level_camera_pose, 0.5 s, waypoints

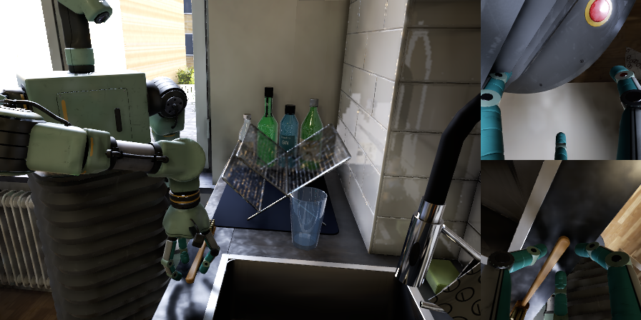R -107 453 605, 0 100 0, -99 0 12, 46, tips 0 -31 147, 27 15 147, -27 15 147. L -205 1020 1012, 7 99 -10, -33 11 94, 142, tips 0 82 147, 71 -41 147, -71 -41 147. Camera 1385, 0 33 94, 100 -1 0
R473613401500600500401500512046t500500500i500500500m500500500 L449755503507599490467511594142t500500500i500500500m500500500

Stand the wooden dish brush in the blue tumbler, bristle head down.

R473616401500600500401500512040t500505500i495497500m505497500
